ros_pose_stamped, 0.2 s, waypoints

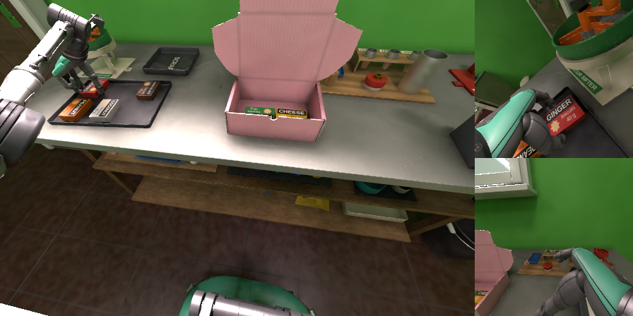R 502 -364 216, 37 62 -69, 93 -25 27, 96, tips 15 -12 123, 23 106 124, 6 106 125, -10 40 66, -21 39 60. L 632 598 19, -1 0 -100, -2 -100 0, 48, tips 15 -14 124, 24 -79 125, 6 -77 125, -10 -40 65, -22 -39 59. Base. Head 10 41. Camera 176 15 363, 58 13 -80, 17 -98 -4
right_pose: {position: {x: 0.5022, y: -0.3641, z: 0.2159}, orientation: {x: -0.698, y: -0.600, z: -0.371, w: 0.123}}
right_gripper: {position: 0.0960}
right_thumb: {thumb_x: 0.0151, thumb_y: -0.0123, thumb_z: 0.1230}
right_index: {index_x: 0.0232, index_y: 0.1056, index_z: 0.1243}
right_middle: {middle_x: 0.0061, middle_y: 0.1063, middle_z: 0.1253}
right_ring: {ring_x: -0.0101, ring_y: 0.0401, ring_z: 0.0664}
right_little: {little_x: -0.0214, little_y: 0.0393, little_z: 0.0599}
left_pose: {position: {x: 0.6321, y: 0.5979, z: 0.0190}, orientation: {x: 1.000, y: -0.010, z: -0.003, w: 0.001}}
left_gripper: {position: 0.0485}
left_thumb: {thumb_x: 0.0150, thumb_y: -0.0145, thumb_z: 0.1240}
left_index: {index_x: 0.0235, index_y: -0.0787, index_z: 0.1252}
left_middle: {middle_x: 0.0059, middle_y: -0.0773, middle_z: 0.1251}
left_ring: {ring_x: -0.0101, ring_y: -0.0401, ring_z: 0.0650}
left_little: {little_x: -0.0216, little_y: -0.0390, little_z: 0.0585}
base: {forward: 0.0000, left: 0.0000, turn_left: 0.000}
head: {pan: 0.174, tilt: 0.714}

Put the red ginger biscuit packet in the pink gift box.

right_pose: {position: {x: 0.5021, y: -0.3642, z: 0.2160}, orientation: {x: -0.698, y: -0.600, z: -0.371, w: 0.123}}
right_thumb: {thumb_x: 0.0149, thumb_y: -0.0120, thumb_z: 0.1231}
right_index: {index_x: 0.0226, index_y: 0.1056, index_z: 0.1243}
right_middle: {middle_x: 0.0054, middle_y: 0.1063, middle_z: 0.1253}
right_ring: {ring_x: -0.0102, ring_y: 0.0402, ring_z: 0.0663}
right_little: {little_x: -0.0212, little_y: 0.0393, little_z: 0.0599}
left_pose: {position: {x: 0.6323, y: 0.5989, z: 0.0261}, orientation: {x: 1.000, y: -0.008, z: 0.002, w: 0.001}}
left_gripper: {position: 0.0324}
left_thumb: {thumb_x: 0.0160, thumb_y: -0.0263, thumb_z: 0.1231}
left_index: {index_x: 0.0235, index_y: -0.0732, index_z: 0.1252}
left_middle: {middle_x: 0.0059, middle_y: -0.0715, middle_z: 0.1241}
left_ring: {ring_x: -0.0101, ring_y: -0.0401, ring_z: 0.0622}
left_little: {little_x: -0.0205, little_y: -0.0391, little_z: 0.0560}
base: {forward: 0.0000, left: 0.0001, turn_left: 0.000}
